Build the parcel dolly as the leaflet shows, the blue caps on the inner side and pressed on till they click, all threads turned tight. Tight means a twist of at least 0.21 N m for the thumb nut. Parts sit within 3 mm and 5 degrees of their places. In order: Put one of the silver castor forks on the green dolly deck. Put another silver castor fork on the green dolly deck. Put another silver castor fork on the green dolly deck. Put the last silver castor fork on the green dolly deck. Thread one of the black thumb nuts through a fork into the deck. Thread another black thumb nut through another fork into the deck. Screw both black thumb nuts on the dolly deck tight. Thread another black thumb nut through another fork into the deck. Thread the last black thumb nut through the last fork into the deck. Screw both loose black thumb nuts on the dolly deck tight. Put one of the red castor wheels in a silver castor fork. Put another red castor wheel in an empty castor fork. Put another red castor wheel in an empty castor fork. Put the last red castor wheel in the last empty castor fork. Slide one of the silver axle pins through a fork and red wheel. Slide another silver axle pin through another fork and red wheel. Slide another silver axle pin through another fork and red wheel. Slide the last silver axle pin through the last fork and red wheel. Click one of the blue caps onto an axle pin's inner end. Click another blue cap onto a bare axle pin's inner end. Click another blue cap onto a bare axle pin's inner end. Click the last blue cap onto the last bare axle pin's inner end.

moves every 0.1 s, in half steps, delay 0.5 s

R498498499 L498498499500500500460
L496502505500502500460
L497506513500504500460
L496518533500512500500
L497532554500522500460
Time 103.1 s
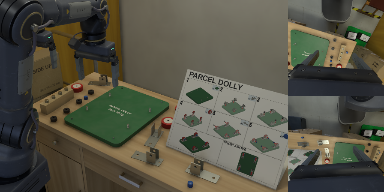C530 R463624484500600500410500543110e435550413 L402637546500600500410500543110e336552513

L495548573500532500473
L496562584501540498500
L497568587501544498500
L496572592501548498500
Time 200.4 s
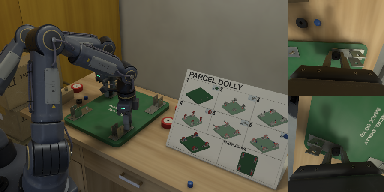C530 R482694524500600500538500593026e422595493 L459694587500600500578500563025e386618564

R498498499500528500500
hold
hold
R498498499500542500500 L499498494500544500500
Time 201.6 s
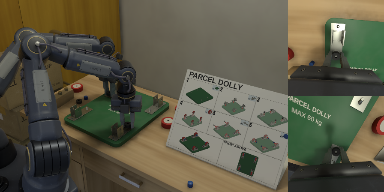C530 R482694524500600500596500473026e409609508 L459694587500600500570500429025e383623570

R498498499500500500508 L498496496498500499509
hold
L498498496500498500500
hold
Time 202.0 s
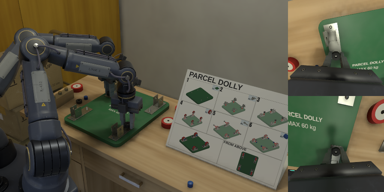C530 R482694524500600500592500462026e409610509 L459694587500600500561500421025e383623570

hold
hold
R500498497
R500498497500496500500 L498498499500496500500
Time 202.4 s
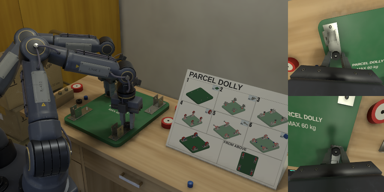C530 R482694524500600500592500462026e409610509 L459694587500600500561500421034e383623570

R500498497500476500500 L500498497500476500500
R498498499500450500500 L500498497500452500500
R498498499500422500500 L501498498500422500500
R498498499500404500500 L500498500500404500500
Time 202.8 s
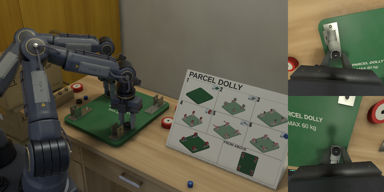C530 R482694524500600500592500462034e409610509 L459694587500600500562500421034e383623570

R498498499500394500500e529466464 L498498499500392500500
R500498500500394500500 L498498499500392500500
R501500498500392500500 L498498499500392500500
R500500497500392500500 L500498500500392500500e508494491
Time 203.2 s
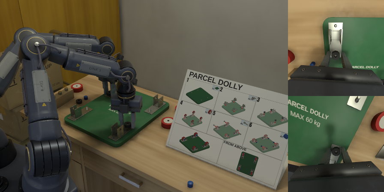C530 R482694524500600500600500493034e411606505 L459694587500600500583500444034e384622569

R498498499500392500500 L498498499500392500500
R498498499500392500500e537476463 L498500499499392502500
R498498499500390500500 L498498499500390500500
R498498499500390500500 L498500499500390500500
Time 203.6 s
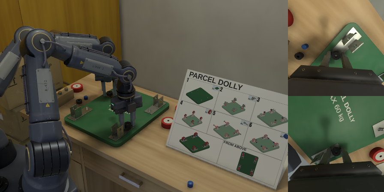C530 R482694524500600500576500565034e418598497 L459694587500600500598500519034e385619565

R498498499500392500500 L498498499500392500500
R500498500500394500500e541488469 L498498499500392500500
R498500499500392500500 L498498499500390500500
R498498499500390500500 L498498499500390500500
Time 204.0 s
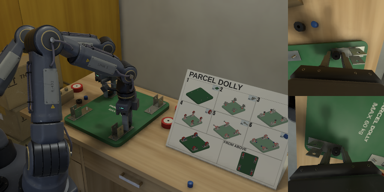C530 R482694524500600500508500600034e426593489 L459694587500600500557500582034e387617562

R498498499500390500500 L500498497500390500500
R498498499500392500500e533498478 L498498499500392500500
R498500499500392500500 L498498499500392500500
R498500499500392500500 L497498500500392500500
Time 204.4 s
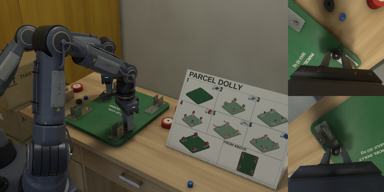C530 R482694524500600500437500578034e435590481 L459694587500600500483500599034e389615558

R498498499500390500500 L498500499500390500500
R498498499500392500500 L498500499500392500500
R498498499500390500500e524502486 L498500499500390500500
R498498499500396500500 L500498500500394500500
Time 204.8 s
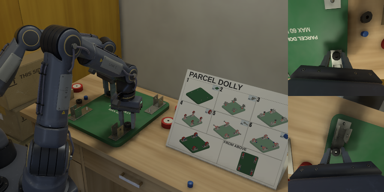C530 R482694524500600500401500511034e442589475 L459694587500600500419500559034e391613554

R497498500500412500500 L498498499500412500500
R498500499500434500488 L498498499500434500487
R498498499500460500500 L498498499500462500500
R498498499 L498498499500486500500
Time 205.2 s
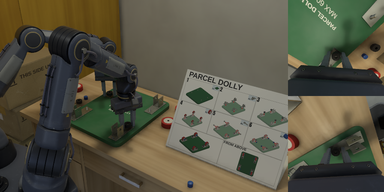C530 R482694524500600500422500437034e449589470 L459694587500600500401500484034e394612550

L497500500
hold
hold
R498498499500504500495 L497498500501504498500
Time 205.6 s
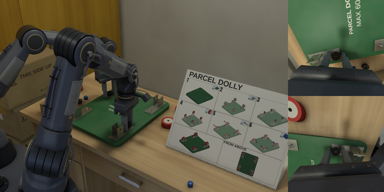C530 R482694524500600500461500408028e452589468 L459694587500600500421500439034e396612547

R498498499500524500500 L497498500501524498500
R498498499501550498500 L497498500500548500500
R498498499500576500500 L497498500500576500500
R498498499500596500500e474498520 L497498500500596500500
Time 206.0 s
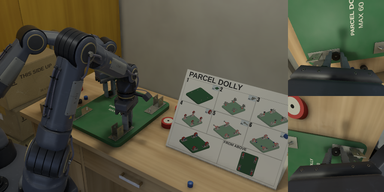C530 R482694524500600500462500407026e452589468 L459694587500600500421500438025e396612547

R498498499500608500500 L497498500500608500500
R498498499498606499500 L500498500500606500500
R498498499498608499500 L500498500498608499500
R498498499500608500500 L500498500498608499500
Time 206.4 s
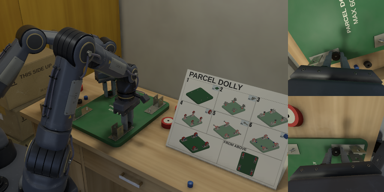C530 R482694524500600500436500424025e450589469 L459694587500600500406500465025e395612548

R498498499500608500500e465502528 L500498500501608498500
R498498499500608500500 L503498500501608498500
R498498499500608500500 L503498500500608497500
R498498499500610500500 L503498500500610497500
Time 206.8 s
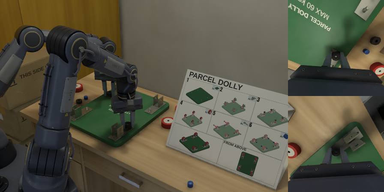C530 R482694524500600500400500490025e444589474 L459694587500600500409500540025e392613553

R498498499500608500500e459510539 L503498497498610499500
R498498499500608500500 L503498497498610499500
R498498499500608500500 L503498497500610497500
R498498499500606500500 L503498497500608497500
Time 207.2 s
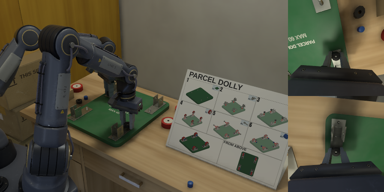C530 R482694524500600500422500563025e437589479 L459694587500600500462500593025e389614557

R498498499500606500500 L504498495498606499500
R498498499498608499500e454528548 L502498494498608499500
R500498497498610499500 L502498494498610499500
R498498499500606500500 L502498494498608499500
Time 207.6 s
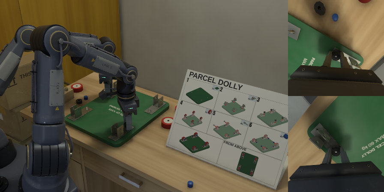C530 R482694524500600500489500599025e429591486 L459694587500600500539500592025e387616561

R498498499500590500500 L501498493498590499500
R500498497500570500500 L501498493498570499500
R500498497500540500500 L500498497500540500500
R500498497500518500500 L500498497500518500500
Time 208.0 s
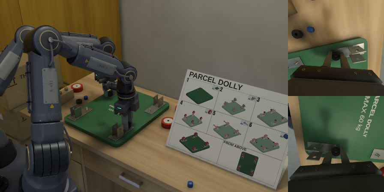C530 R482694524500600500560500580025e420596495 L459694587500600500592500540025e386619565

hold
hold
hold
hold
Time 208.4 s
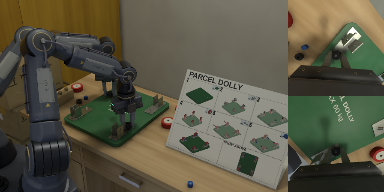C530 R482694524500600500591500542027e416600500 L459694587500600499600500492027e385620567

R500498497500500500510 L498498499501502498510
R500498497500500500509 L498498499501502498509
hold
hold
R498498499
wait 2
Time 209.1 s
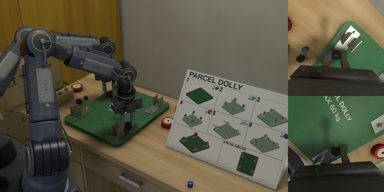C530 R482694524500600500592500540027e416600500 L459694587500600500600500490027e385620567

hold
L500498500500500500500
hold
hold
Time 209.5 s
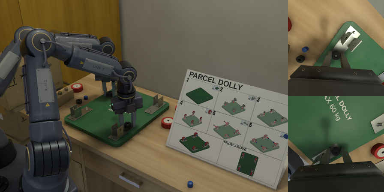C530 R482694524500600500592500540036e416600500 L459694587500600500599500490027e385620567

hold
R498492499e495504503 L500494497
R498486499 L500490497
R498476499 L498482499
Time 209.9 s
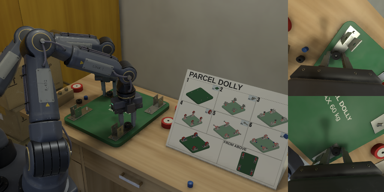C530 R482694524500600500592500540036e416600500 L459694587500600500599500490036e385620567

R498470499 L497476497500500500510
R500472497 L494470498
R498478499 L488468496500496500500
L475476493500492500500e475484503
L460486489500486500500
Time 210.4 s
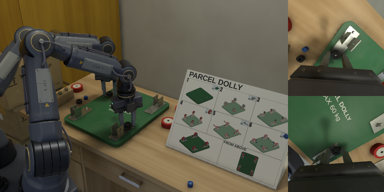C530 R482692524500600500592500540036e415600499 L459693587500600500599500490036e385620566

L443500488500480500500
L429510486500474500500
L416516484500470500500
L407516482499466502500
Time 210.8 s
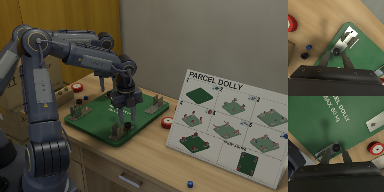C530 R482687524500600500592500540036e414599498 L458687586500600500600500492046e382617566

L407516482499468502500
L419516483500474500500
L440512488500482500500
L465506492
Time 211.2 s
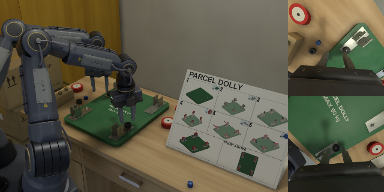C530 R482687524500600500592500540036e414599498 L446688584501600500600499507046e369609565

L485504496499496502500
hold
hold
hold
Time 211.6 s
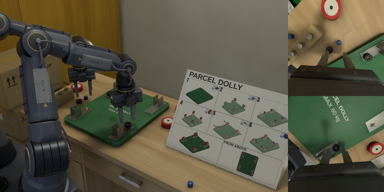C530 R482687524500600500592500540036e414599498 L428692581501600500596499527046e357603562

hold
hold
hold
L501498498
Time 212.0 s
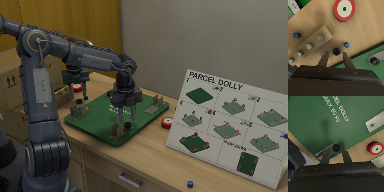C530 R482687524500600500592500540036e414599498 L425693580500600500595500530046e356602562

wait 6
L498502499
L498506499
L498514499
L500522497
L501526498
L500524500
L498516499
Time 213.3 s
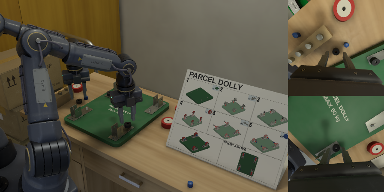C530 R482687524500600500592500540036e414599498 L425693580500600500595500530046e356602562

L498510499
L500504497
hold
hold
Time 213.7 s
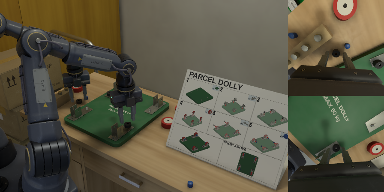C530 R482687524500600500592500540036e414599498 L425698580500600500595500530046e358604563

L500498500501500498476
hold
hold
L500498497
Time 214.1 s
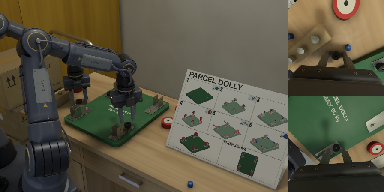C530 R482687524500600500592500540036e414599498 L425700580500600500595500530046e358604564

hold
hold
hold
L498498499500500500494
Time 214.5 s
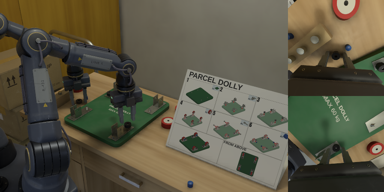C530 R482687524500600500592500540036e414599498 L425700580501600500595499530030e358604564

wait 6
R496490499500496500510 L501494498
R493478499500488500500 L501488498
R486462502501474498500 L498480499
R478450505501458498500 L498478499
R470444509500440500500 L498480499
R464446510499428502500 L500484497
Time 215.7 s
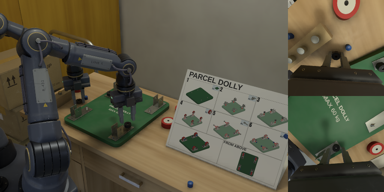C530 R482687524500600500591500540036e414599497 L425700580501600500595500530026e358604564

R458452510500422500500e497474446
R453456511500420500500
R449462513500420500500
R447468514500422500500
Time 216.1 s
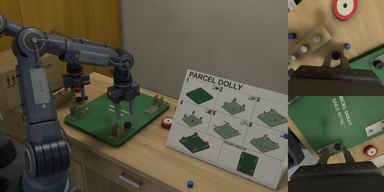C530 R478679525500600500580499560046e412594489 L425696580501600500595499530026e357603563

R442476515500422500500
R439482515500422500500
R438490517500422500500
R438496517500420500500e506494479
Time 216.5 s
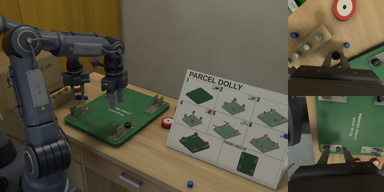C530 R469669528500600500536500593046e412589477 L425695580501600500595500530026e356603562

R439502515499422502500
R438508514499422502500
R438512514500420500500
R438516514500420500500
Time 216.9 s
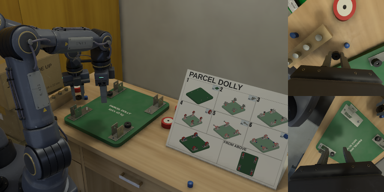C530 R457665531500600500479500598046e414586468 L425695580501600500595500530026e356603562

R439520515500422500500e502500504
R442524515500422500500e500502510
R440526514500420500500e501502511
R443528513502422501500e504504514
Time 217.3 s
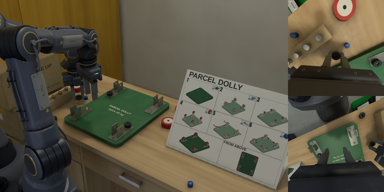C530 R445666535500600500430500572046e415585465 L425695580501600500595500530026e356603562

R443530513500422500500e501504518
R443534513500424500500e497506523
R435542514500430500500e489510530
R428554516500438503500e480514538
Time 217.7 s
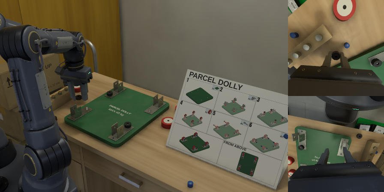C530 R432671538501600500402501522046e416585467 L425695580501600500595499530026e356603562

R428560516500456503500
R436560515500472500500
R454546509
R472530506502496501500
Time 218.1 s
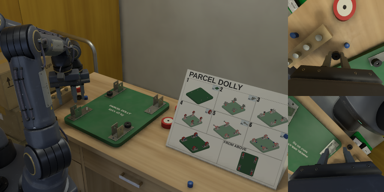C530 R420677541501600500406501467046e415586471 L425695580501600500595499530026e356603562

R489512501502500501500
hold
hold
hold
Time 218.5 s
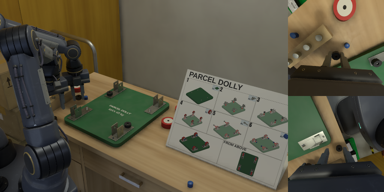C530 R406690545500600499419500442046e409590479 L425695580501600500595499530026e356603562

hold
hold
hold
R500504497
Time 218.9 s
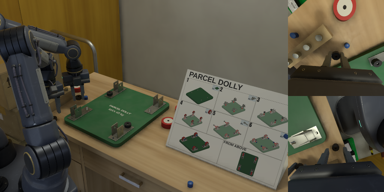C530 R404692546500600500419500441046e408591480 L425695580501600500595499530026e356603562

R501508498
R501516498
R501520498
R501524498
R501524498
R501520498
R501510498
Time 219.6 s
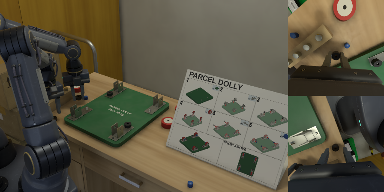C530 R404694546500600500419500441046e408591481 L425695580501600500595499530026e356603562

hold
R500500497
R500500497500500500476
hold
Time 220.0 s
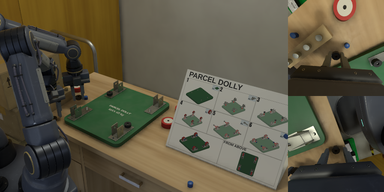C530 R404699546500600500419500441046e407593484 L425695580501600500595499530026e356603562

hold
hold
hold
hold
hold
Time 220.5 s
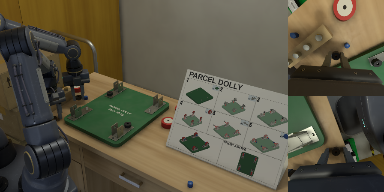C530 R405700546500600500419500441046e407593484 L425695580501600500595499530026e356603562

hold
R501490498500500500496 L502492501502496501500
R504478498 L503482503502486501500
R515454497502496501500 L506472502500470500500
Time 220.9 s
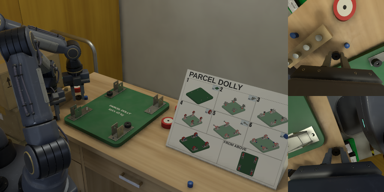C530 R405700546500600500419500441025e407593484 L425695580501600500595499530026e356603562

R529436495502492501500 L507468503500454500500
R553426494500482500500e540478463 L509468505500438500500
R577426493498470499500 L509468505500426500500
R597438494500456500500 L510472500500420500500
R616450496500444500500 L511474499500418500500
R623472497500440497500 L512476497500420500500
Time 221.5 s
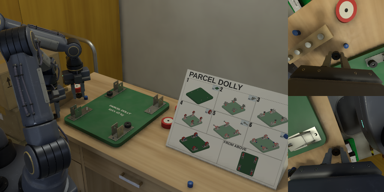C530 R407693546500600500420500440025e411590480 L426691581500600500590500544026e357601560

R625486501500438497500 L511476496500420500500
R626498503501436498500e558508511 L513476493500420500500
R626506506500436500500e555512518 L514480488500420500500
R629512509500436500500e556518527 L515484484500418500500
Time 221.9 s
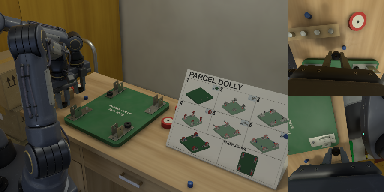C530 R424680545499600500437500422025e424586474 L428685582500600500555500583026e359599557

R626516512500438500500 L514488483500420500500
R625518513501440498500 L512492479500420500500
R624518515501446498500 L512494476500420500500
R617518517501458498500 L510498475500420500500
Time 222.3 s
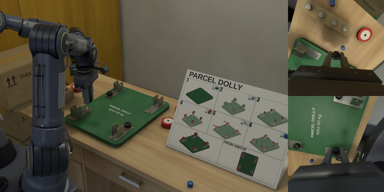C530 R450677545500600500478500403025e437588475 L431680581500600500501500600026e362597553

R611518518501472498500 L507500475500420500500
R596518518501484498500 L507502472498418499500
R576516515 L507504475500420500500
R548514510 L506506474500420500500
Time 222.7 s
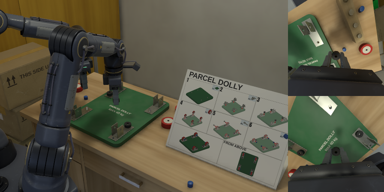C530 R476681548500600499521499402025e450593482 L434678578500600500446500584026e365595548

R529514505 L504506473500418500500
R509512502 L503506474500418500500
R502506501 L503508474500420500500
L502510476500420500500
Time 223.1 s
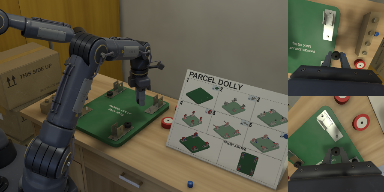C530 R498685551500600499538500408025e460601489 L436679572500600500409500541026e367594544

L502510476501420498500
L502510476501420498500
L500512474500422500500
L499514476498426499500
